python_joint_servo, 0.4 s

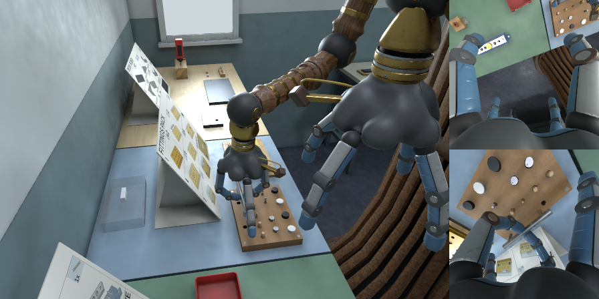R joints 38 13 -68 84 12 -89 37, 564 -88 71, 0 0 -100, 99 -14 0, 6, tips 0 -13 162, 130 0 170, 0 13 162, -131 0 169. L joints 71 49 -98 129 52 -109 159, 492 240 362, 0 -1 -100, 26 -97 0, 195, tips 0 110 179, 110 0 179, 0 -110 179, -110 0 179. Torso joints 658. Base. Camera 785 516 672, -23 -80 -56, -96 28 -2
right.servo_j([0.664, 0.223, -1.181, 1.468, 0.202, -1.546, 0.643])
right.gripper.move(0.006)
right.move_thumb(0.000, -0.013, 0.162)
right.move_index(0.130, 0.000, 0.170)
right.move_middle(0.000, 0.013, 0.162)
right.move_ring(-0.131, 0.000, 0.169)
left.servo_j([1.242, 0.856, -1.719, 2.244, 0.911, -1.894, 2.779])
left.gripper.move(0.195)
left.move_thumb(0.000, 0.110, 0.179)
left.move_index(0.110, 0.000, 0.179)
left.move_middle(0.000, -0.110, 0.179)
left.move_ring(-0.110, 0.000, 0.179)
torso.move(0.658)
base.move(0.000, 0.000, 0.000)

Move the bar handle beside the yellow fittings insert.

right.servo_j([0.916, 0.006, -1.061, 1.608, 0.003, -1.605, 0.292])
right.gripper.move(0.000)
right.move_thumb(0.000, -0.007, 0.157)
right.move_index(0.122, 0.000, 0.175)
right.move_middle(0.000, 0.002, 0.154)
right.move_ring(-0.118, 0.000, 0.176)
left.servo_j([1.241, 0.856, -1.719, 2.242, 0.911, -1.894, 2.778])
